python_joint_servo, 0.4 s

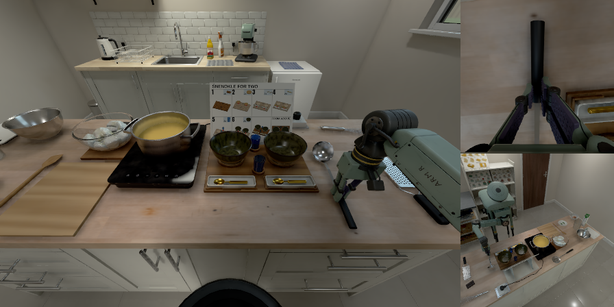R joints 99 99 -78 103 -78 99 -167, 563 -347 22, 0 0 -100, 10 99 0, 12. Torso joints 619. Base. Head 0 40. Camera 241 0 458, 76 0 -64, 0 -100 0
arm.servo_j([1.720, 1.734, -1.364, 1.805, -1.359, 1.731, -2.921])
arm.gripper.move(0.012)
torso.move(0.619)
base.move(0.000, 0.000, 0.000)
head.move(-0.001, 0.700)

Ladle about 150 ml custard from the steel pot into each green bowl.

arm.servo_j([1.710, 1.779, -1.311, 1.769, -1.307, 1.777, -2.926])
arm.gripper.move(0.000)
